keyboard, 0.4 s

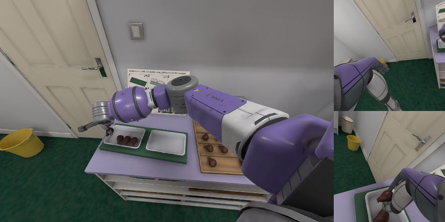R -297 475 372, 0 100 -1, -56 1 83, 18, tips 15 24 124, 15 70 125, 6 45 63, -10 43 56. L -546 179 -119, 0 100 0, 57 0 -82, 96, tips 15 12 123, 21 -106 124, 4 -106 125, -13 -107 122. Base. Head -34 42. Camera 1359, 0 67 74, 100 0 0

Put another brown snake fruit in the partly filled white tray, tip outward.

R> a3 f2 e1 x15
